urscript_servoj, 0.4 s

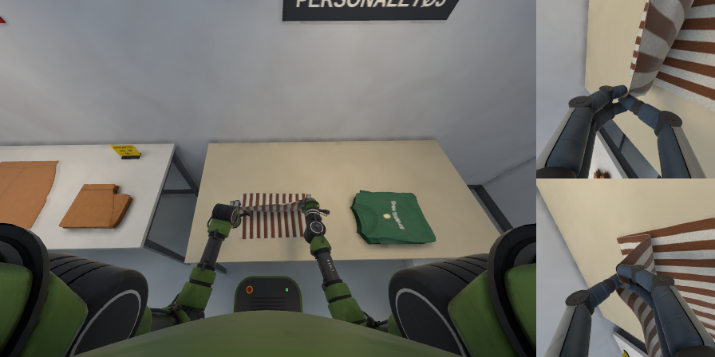R joints -10 -19 96 -84 -15 -88, 506 -190 961, 59 0 -81, -80 14 -59, 0, tips 0 -7 143, 12 -2 144, -12 3 146. L joints -11 -13 103 3 -80 17, 488 154 963, 75 0 -66, -65 -15 -74, 0, tips 0 1 141, 12 -6 145, -12 -2 143. Torso joints 837. Base. Head 0 57. Camera 101 0 1829, 54 0 -84, 0 -100 0
servoj([-0.1699, -0.3291, 1.6780, -1.4607, -0.2550, -1.5360]) # right
rq_move(255) # right
set_thumb([0.000, -0.007, 0.143]) # right
set_index([0.012, -0.002, 0.144]) # right
set_middle([-0.012, 0.003, 0.146]) # right
servoj([-0.1985, -0.2347, 1.7948, 0.0597, -1.3889, 0.2999]) # left
rq_move(255) # left
set_thumb([0.000, 0.001, 0.141]) # left
set_index([0.012, -0.006, 0.145]) # left
set_middle([-0.012, -0.002, 0.143]) # left
set_torso([0.837])
set_base([0.000, 0.000, 0.0000])
set_head([0.0013, 1.0018])

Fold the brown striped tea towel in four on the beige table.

servoj([-0.1868, -0.3640, 1.6010, -1.8852, -0.2847, -1.0922]) # right
set_thumb([0.000, 0.018, 0.127]) # right
set_index([0.012, -0.020, 0.133]) # right
set_middle([-0.012, -0.020, 0.133]) # right
servoj([-0.2196, -0.2699, 1.7427, 0.0625, -1.3425, 0.3183]) # left
set_thumb([0.000, -0.018, 0.128]) # left
set_index([0.012, 0.014, 0.134]) # left
set_middle([-0.012, 0.012, 0.134]) # left
set_base([0.000, 0.000, 0.0001])
set_head([-0.0012, 1.0033])
